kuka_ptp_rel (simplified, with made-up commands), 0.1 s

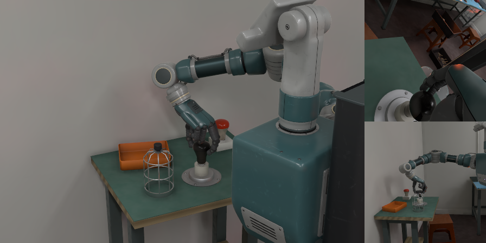R joints 103 33 -114 75 120 -110 -154, 513 -199 98, 0 0 -100, -98 -22 0, 49, tips 15 15 124, 24 79 126, 6 79 126, -10 43 56, -22 42 51. Torso joints 533. Camera -570 863 862, 67 -61 -41, -68 -73 -1

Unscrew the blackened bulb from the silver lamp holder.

PTP_REL {A1 -0.50, A2 2.38, A3 0.88, A4 -0.44, A5 3.69, A6 3.03, A7 8.64}
GRIP(61.5)
SET_index({index_x 0.0, index_y -1.5, index_z 0.0})
SET_middle({middle_x 0.0, middle_y -2.5, middle_z 0.0})
SET_ring({ring_x 0.0, ring_y -1.4, ring_z 4.3})
SET_little({little_x 0.9, little_y -1.2, little_z 3.3})
